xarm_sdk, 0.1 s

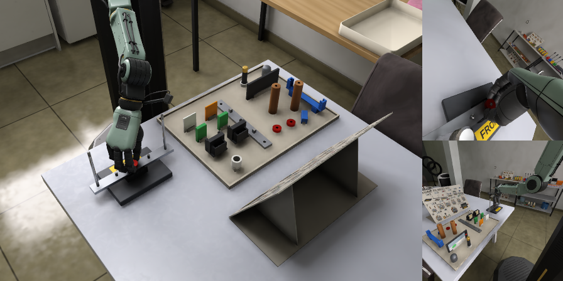R 604 73 830, 0 0 -100, 94 -35 0, 24, tips 19 33 149, 31 75 150, 8 76 150, -14 48 80. Base. Camera 1455 265 1778, -70 3 -71, 4 100 1
arm.set_servo_cartesian([603.6, 73.2, 830.0, 179.8, 0.2, 69.3])
arm.set_gripper_position(175)
arm.move_thumb(19.4, 32.8, 148.9)
arm.move_index(30.8, 75.1, 149.9)
arm.move_middle(7.8, 76.3, 150.0)
arm.move_ring(-13.7, 48.5, 79.6)
base.move(0.0, 0.0, 0.0)

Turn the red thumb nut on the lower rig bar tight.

arm.set_servo_cartesian([603.3, 73.3, 829.7, 180.3, 0.3, 69.3])
arm.set_gripper_position(155)
arm.move_thumb(19.4, 34.9, 148.4)
arm.move_index(30.7, 71.6, 149.8)
arm.move_middle(8.4, 75.8, 149.3)
arm.move_ring(-13.7, 48.5, 79.7)
base.move(0.1, 0.0, 0.0)
